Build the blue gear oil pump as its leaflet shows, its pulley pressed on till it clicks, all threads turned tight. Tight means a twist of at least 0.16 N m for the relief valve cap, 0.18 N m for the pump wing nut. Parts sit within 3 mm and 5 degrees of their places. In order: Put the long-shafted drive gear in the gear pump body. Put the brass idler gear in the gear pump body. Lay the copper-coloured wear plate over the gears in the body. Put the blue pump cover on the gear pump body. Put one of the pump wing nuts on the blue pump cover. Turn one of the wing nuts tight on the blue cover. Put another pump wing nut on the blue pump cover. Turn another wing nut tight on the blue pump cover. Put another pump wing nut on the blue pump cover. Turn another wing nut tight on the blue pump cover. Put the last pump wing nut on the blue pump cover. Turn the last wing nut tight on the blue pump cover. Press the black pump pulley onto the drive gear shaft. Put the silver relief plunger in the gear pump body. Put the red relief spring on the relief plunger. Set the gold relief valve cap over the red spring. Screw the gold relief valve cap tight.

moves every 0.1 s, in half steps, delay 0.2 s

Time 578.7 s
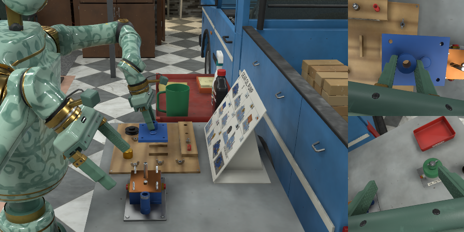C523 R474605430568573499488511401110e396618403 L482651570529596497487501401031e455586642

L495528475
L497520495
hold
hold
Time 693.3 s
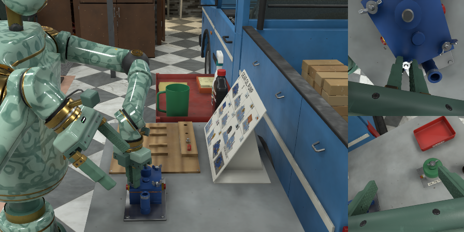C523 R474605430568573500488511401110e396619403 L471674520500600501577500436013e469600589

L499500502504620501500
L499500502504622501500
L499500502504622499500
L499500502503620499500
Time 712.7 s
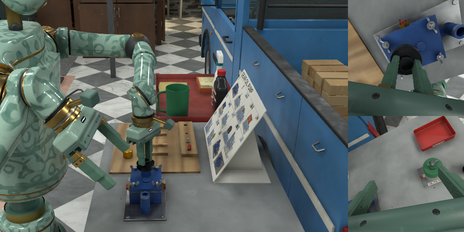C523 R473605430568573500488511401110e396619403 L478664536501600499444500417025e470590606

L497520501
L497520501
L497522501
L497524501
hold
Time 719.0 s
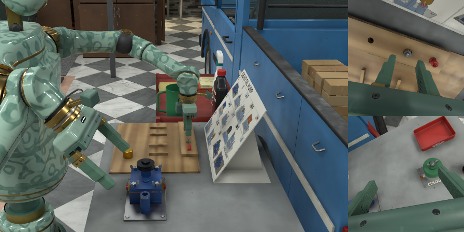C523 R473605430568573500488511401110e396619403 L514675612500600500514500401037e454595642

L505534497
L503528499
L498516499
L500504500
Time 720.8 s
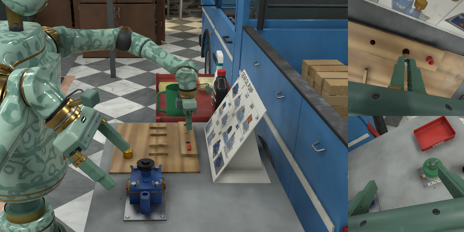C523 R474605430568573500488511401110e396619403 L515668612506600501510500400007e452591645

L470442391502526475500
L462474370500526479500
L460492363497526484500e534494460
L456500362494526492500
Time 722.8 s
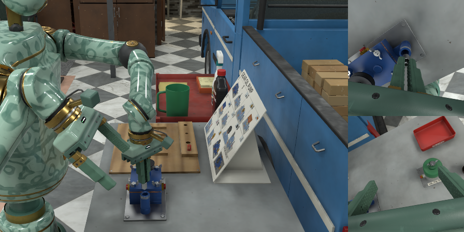C523 R474605430568573500488511401110e396619403 L479663507501600499430500429007e468591576

hold
hold
L499502502
L501508503
L501510503
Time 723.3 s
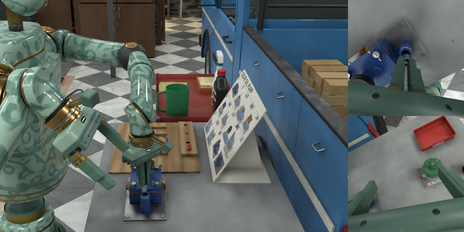C523 R474605430568573500488511401110e396619403 L479664507500600500429500430007e468591576

L500508500
L500508500
L500510500
L500510500
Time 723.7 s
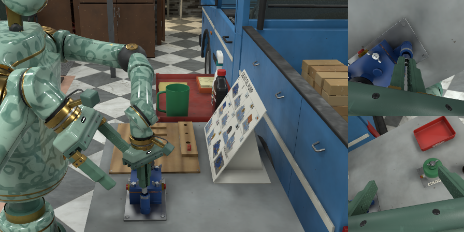C523 R474605430568573500488511401110e396619403 L479667507500600500429500430007e468592576

L500510500
L497510501
L497510501
L497510501
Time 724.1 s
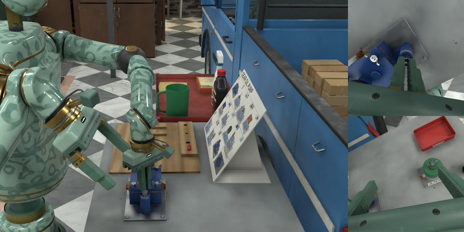C523 R474605430568573500488511401110e396619403 L480669507500600500429500430007e468594575

L497510501501500503500
L497508501
L497508501
L497510501
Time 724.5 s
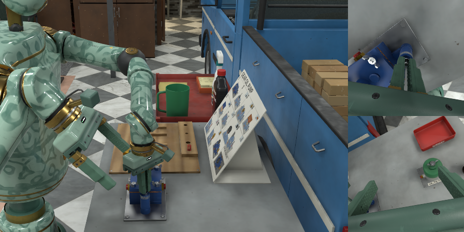C523 R474605430568573500488511401110e396619403 L480671507500600500429500430007e467595575

L497510501
hold
hold
hold
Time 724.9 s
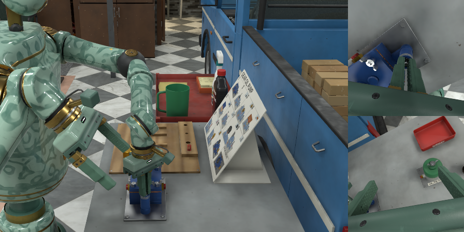C523 R474605430568573500488511401110e396619403 L480673507500600500429500430007e467597574

L497500501500500500512
hold
L500500500
hold
hold
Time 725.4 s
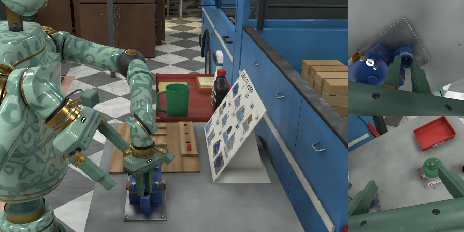C523 R473605430568573500488511401110e396619403 L479673507500600500429500430019e467597574

hold
hold
L500480500
L499458502
L504432508494494492500
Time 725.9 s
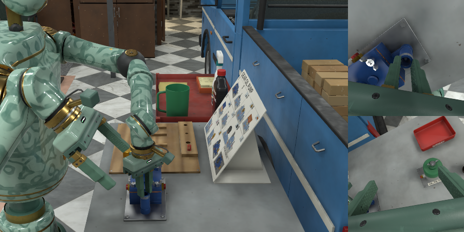C523 R474605430568573500488511401110e396619403 L479673507500600500429500430019e467597574

L509414518488488486504
L524416550483484480500
L539436586480480477503
L548464612480478477500
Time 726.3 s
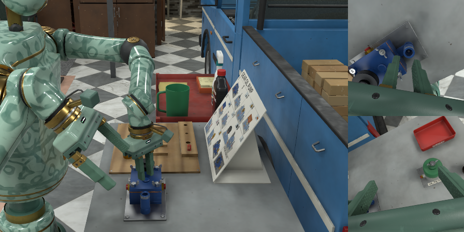C523 R474605430568573500488511401110e396619403 L481657510508600494433501426023e469588580

L550486624485476481503
L549496627492476487500
L549500629497476491500
L548500631499476496500
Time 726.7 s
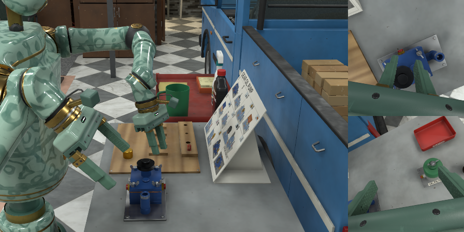C523 R474605430568573500488511401110e396619403 L492651534525596485447501415029e469583608

L546500631503474499505
L545500632504474499500
L546500631504476499500
L546502631504476499500
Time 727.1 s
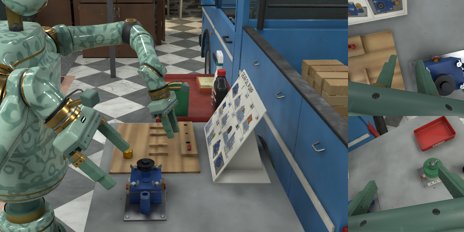C523 R474605430568573500488511401110e396619403 L502651561531595490463502407034e462583631

L543512627504474499500
L537544607504476501500
L527576580499476502500
L517588545496476501500
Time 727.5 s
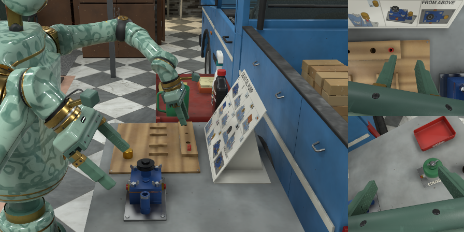C523 R473605430568573500488511401110e396619403 L512653589532595498481504402034e453583645

L505584516494478498500
L500566500496484494500
L499544496496488494500
L499522497
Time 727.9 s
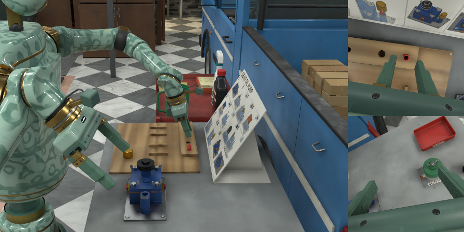C523 R474605430568573500488511401110e396619403 L515671597532595500497501400034e451593646

hold
hold
L501500498
hold
L500502500500498500495
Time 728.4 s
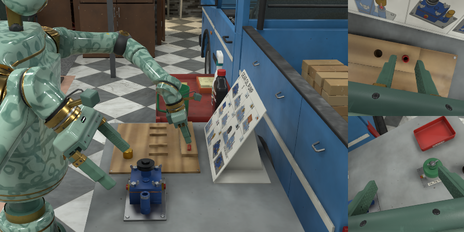C523 R474605430568573500488511401110e396619403 L515675597533594500501500400034e451597646

L500512500
L503526499501500498500
L503532499
L500530500
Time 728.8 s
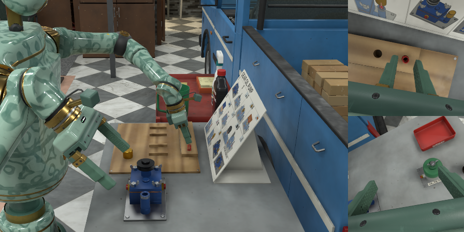C523 R474605430568573500488511401110e396619403 L515676597533594501502500400029e451598645

L499516502
hold
hold
L500500500500500500471
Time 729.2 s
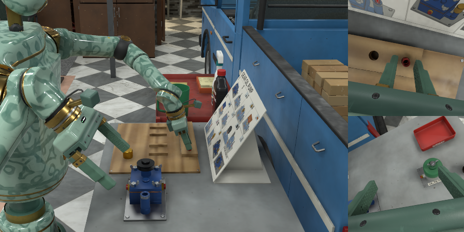C523 R474605430568573500488511401110e396619403 L515682597534594501502500400029e451601644

hold
hold
hold
hold
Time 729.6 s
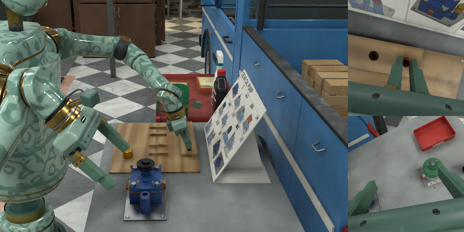C523 R474605430568573500488511401110e396619403 L515682597534594501502500400013e451601644

hold
L498480499
L498456499e499470508
L500426500499504502500
L499400497499510502500
L494382487501516503500
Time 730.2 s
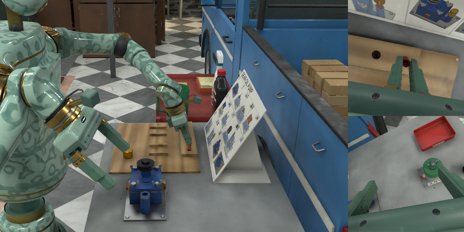C523 R474605430568573500488511401110e396619403 L515676597534594501501500400013e451599645

L486378470501522503500
L473406433501524504500
L461444395501524504500
L453476373501524503500e543476447
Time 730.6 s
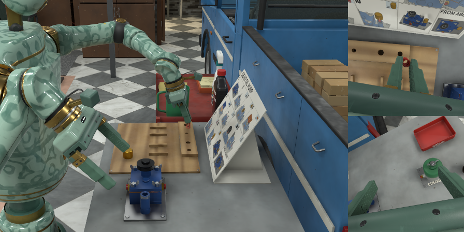C523 R474605430568573500488511401110e396619403 L513652592533594496488500401013e450586648

L448492368499524502500
L448498368499524502500
L448498368500524500500
L448498368498524499500
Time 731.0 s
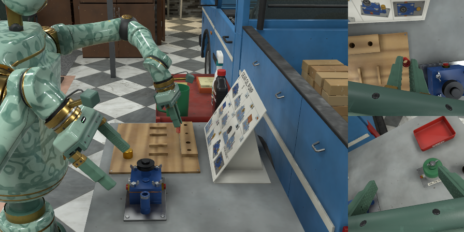C523 R474605430568573500488511401110e396619403 L503647566530595491471501404013e458581637

L446500369498524499500
L446500369498526499500
L448502370498526499500
L451512373498524499500
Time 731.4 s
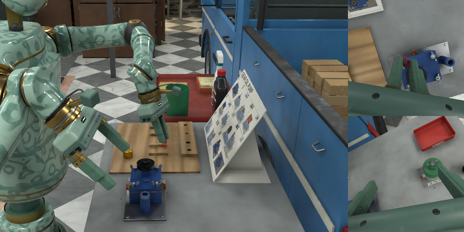C523 R474605430568573499488511401110e396619403 L492647538528595486454501411013e467581618

L454526382499524497500
L466548416497524497500
L479566449497524497500
L492560479496520499500
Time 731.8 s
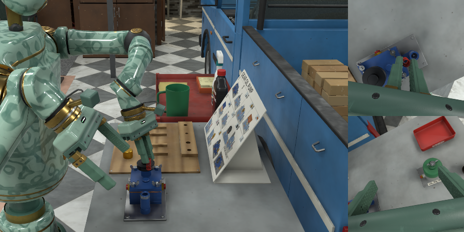C523 R474605430568573499488511401110e396618403 L481651512526595481439501421013e470584595

L498546493498514499500
L500524500
L499508502
hold
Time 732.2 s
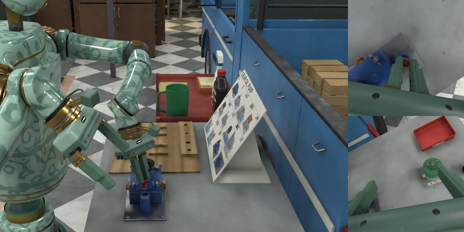C523 R474605430568573500488511401110e396619403 L480663507524594476430500429013e470593589

hold
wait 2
L500502500
L501504503
L501506503
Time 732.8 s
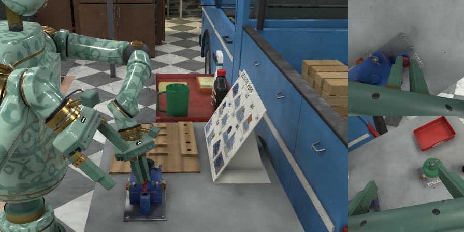C523 R474605430568573500488511401110e396619403 L480663507524594476430500429013e470593589

L501508503
L499508502
L500508500498500499500
L500508500
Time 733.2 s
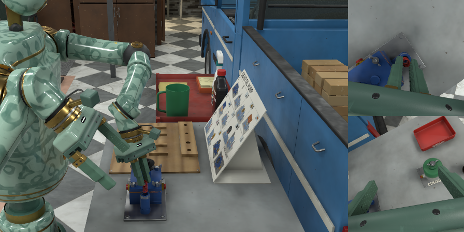C523 R474605430568573500488511401110e396619403 L480665507524594476430500429013e470594590

L500510500
L498510499
L498510499
L499510502
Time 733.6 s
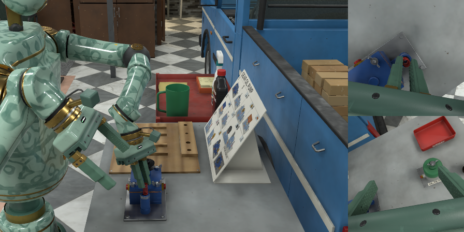C523 R474605430568573500488511401110e396619403 L480667507524594476430500429013e470596590

L499512502
L499512502
L500510500
L500510500
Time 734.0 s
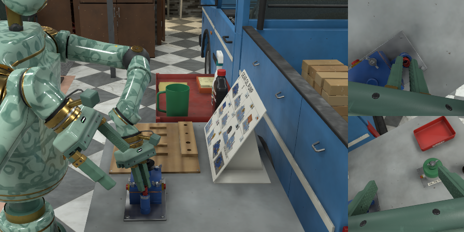C523 R474605430568573500488511401110e396619403 L480670508524594476430500429013e469597590

L500510500
L500508500
hold
hold
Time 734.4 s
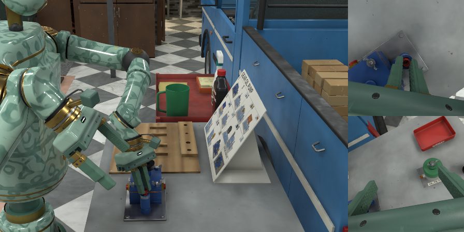C523 R474605430568573500488511401110e396619403 L480672507524594476430500429013e469599589

hold
L498500499500500500512
hold
hold
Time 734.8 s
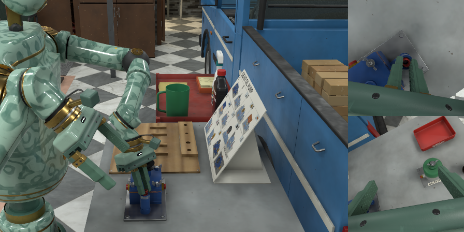C523 R474605430568573500488511401110e396619403 L480672507524594476430500429013e469599589

hold
L499496502
L499480502
L499458502500498500503
L497430510501492503500
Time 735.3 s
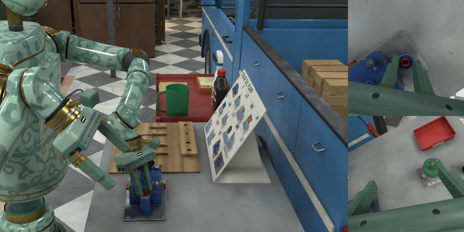C523 R474605430568573500488511401110e396619403 L480672508524594476430500429025e469599589

L492412525500484506507
L484418562497474510500
L476440601497466510507
L469470627498462508500
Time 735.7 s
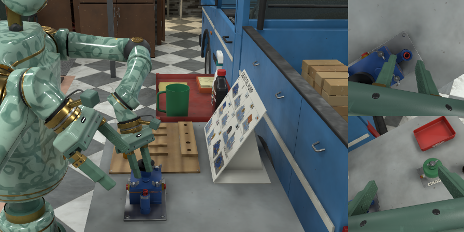C523 R474605430568573500488511401110e396619403 L479656511524594477436498423035e470591592

L466490636499460508507
L466500638503460509500e469488616
L465502640506460513507e459488615
L460504643514460528500e452490602
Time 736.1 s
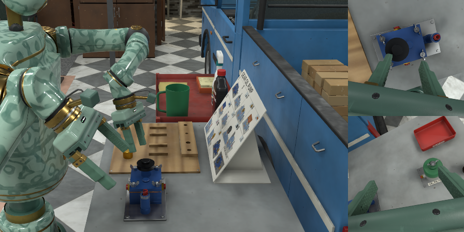C523 R474605430568573500488511401110e396619403 L473650538524595482460493409049e468586615

L457504646519460540506e445490593
L458508642516460535500
L461518634509460524500
L469552610503460511500
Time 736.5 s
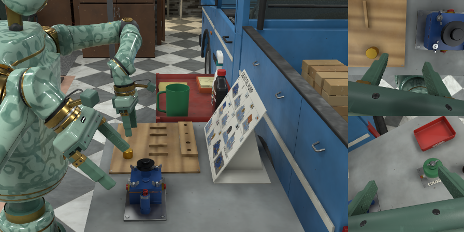C523 R474605430568573500488511401110e396619403 L465651568508600496488497401062e458584638

L478584581499460502500
L488598544498460499500
L495590515500462500500
L497570503503468503500
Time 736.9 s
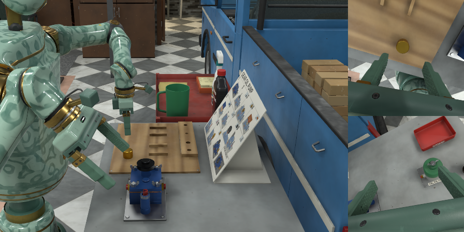C523 R473605430568573500488511401110e396619403 L459664588502600498518498402062e442589656

L497548501503478503500
L497524501502488501500
hold
hold
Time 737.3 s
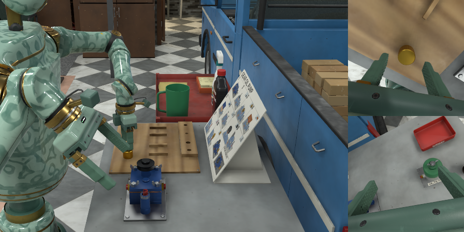C523 R474605430568573500488511401110e396619403 L459677589500600500538500407062e441599655

hold
L501508498500500500490
L501520496500500500488e508506494
L501530498e509510492
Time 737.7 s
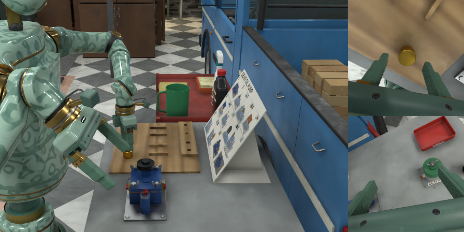C523 R474605430568573500488511401110e396619403 L459678589500600500539500408060e441599655

L501534498
L500530500
L500522500
L500510500
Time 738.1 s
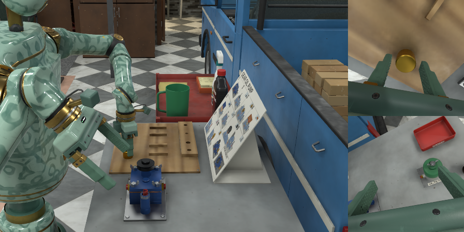C523 R474605430568573500488511401110e396619403 L459684589500600500539500408050e442602653

L498504499
hold
L500500500500500500460
L500498500500500500460
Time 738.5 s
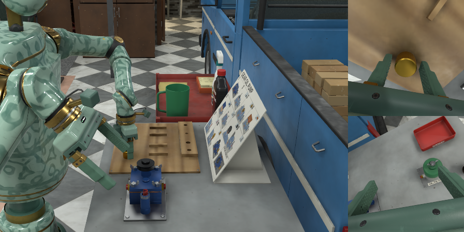C523 R474605430568573500488511401110e396619403 L459686589500600500539500408050e442604653

L500498500500500500461
hold
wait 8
L498480499
L498460499
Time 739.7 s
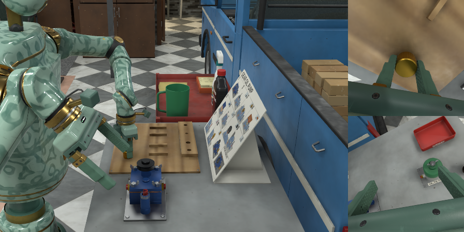C523 R474605430568573500488511401110e396619403 L459686589500600500539500408034e442604653

L500434500500494500500
L500410500500486500500
L501390496499478502500
L503382484499474502500
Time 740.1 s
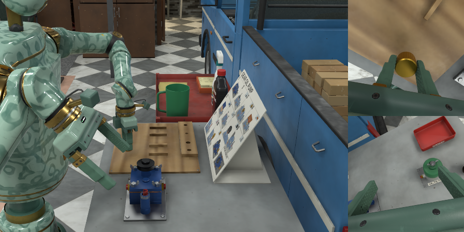C523 R474605430568573500488511401110e396619403 L459676589501600500541500409034e442600654

L512398451500472500500e542452467
L521424416499470497500
L532456388493470489500
L536484375486470479500
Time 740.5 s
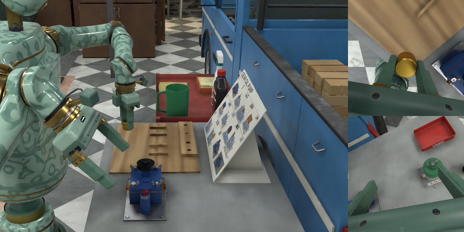C523 R473605430568573499488511401110e396619403 L461654582501600500558499418034e444590653

L538496369476472469500
L539496366471472467500
L539496367473472479500
L534498370478474495500
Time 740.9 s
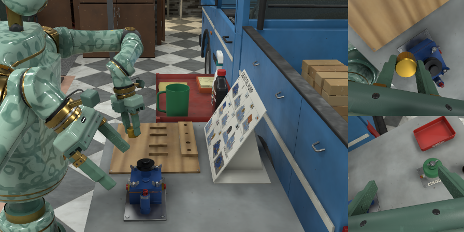C523 R474605430568573499488511401110e396619403 L469650556518598490573480434034e459592635

L531498371484474505500
L530500375490472511500
L527510383497472516500
L524524394504472520500
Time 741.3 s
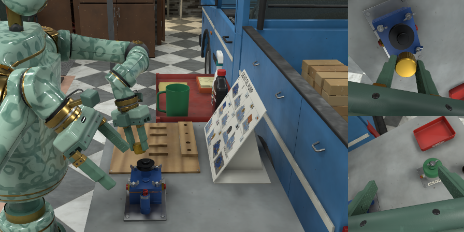C523 R474605430568573499488511401110e396618403 L476650528522596482584472454034e468599612

L514546425512472523500
L507560460515472524500
L501554485515476519500
L501540498512482514500
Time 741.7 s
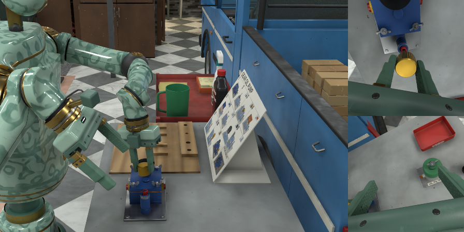C523 R474605430568573499488511401110e396618403 L480657509509599492595489471034e468602587

L499522504508490507500
hold
hold
hold
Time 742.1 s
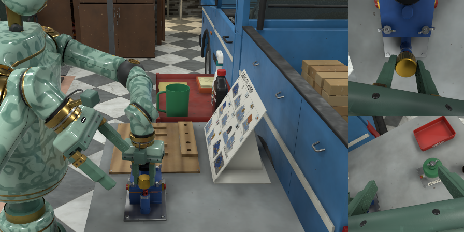C523 R474605430568573500488511401110e396619403 L480665508500600500598500482034e466605578

L500500500
L500504500
L500508500
L500510500
L498510499499500502500
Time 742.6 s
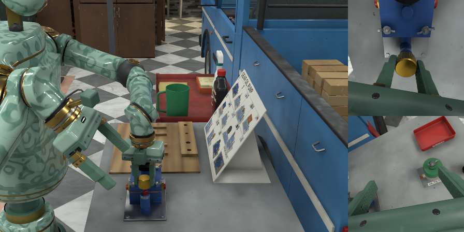C523 R474605430568573500488511401110e396619403 L480665508500600500598500482034e466606578

L498510499
L500510500
L500508500
L499508502
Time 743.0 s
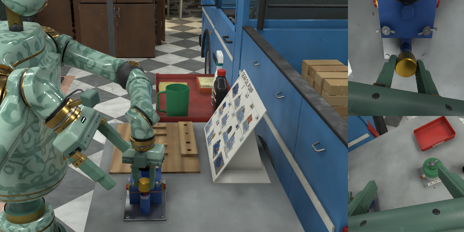C523 R474605430568573500488511401110e396619403 L480668508499600500598501482034e466607577

L499510502
L499510502
L498508499
L498508499
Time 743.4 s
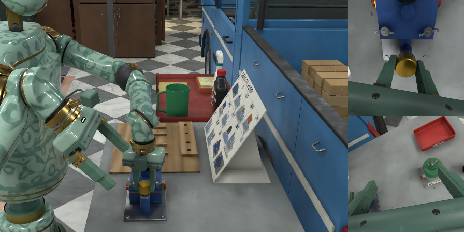C523 R474605430568573500488511401110e396619403 L480670508499600500598501482034e465609577

L500510500
L500510500
L499506502
hold
